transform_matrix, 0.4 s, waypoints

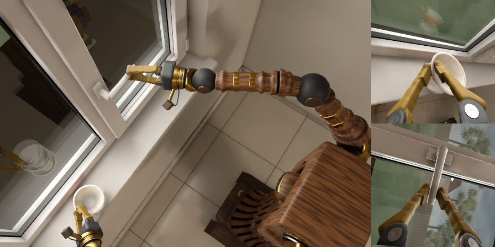R 714 58 438, 89 47 -1, 1 0 100, 16. L 681 475 117, 81 -33 -48, 0 -83 56, 5. Camera 318 347 1296, 20 -27 -94, -82 -57 -1
right matrix: -0.465 0.005 0.885 0.714 0.885 0.002 0.465 0.058 0.001 1.000 -0.006 0.438; gripper: 0.016
left matrix: 0.580 -0.003 0.815 0.681 0.454 -0.829 -0.326 0.475 0.676 0.559 -0.480 0.117; gripper: 0.005

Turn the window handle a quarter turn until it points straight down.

right matrix: -0.458 -0.005 0.889 0.719 0.889 0.004 0.458 0.058 -0.006 1.000 0.003 0.440; gripper: 0.000
left matrix: 0.581 -0.003 0.814 0.681 0.454 -0.829 -0.327 0.475 0.676 0.560 -0.480 0.118; gripper: 0.006
